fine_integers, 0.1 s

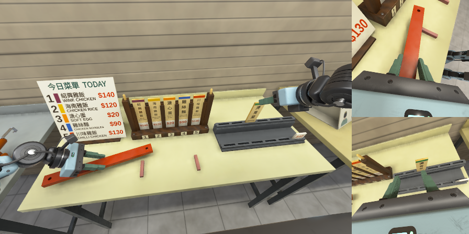R 520 -396 1067, 70 0 -72, 1 -100 0, 56. L 469 261 855, 18 -68 -71, -97 -25 -1, 39. Base. Head -7 44. Camera 172 -9 1364, 71 -8 -70, -11 -99 0
52027,-39587,106682,-29096,-159,-11837,5575,46944,26124,85499,20089,-15588,8375,3914,0,0,0,-1135,7683

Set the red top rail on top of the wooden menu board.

52014,-39621,106677,-29091,-150,-11849,5575,47626,23598,89786,19843,-15819,8286,2851,-2,-23,0,-1139,7678
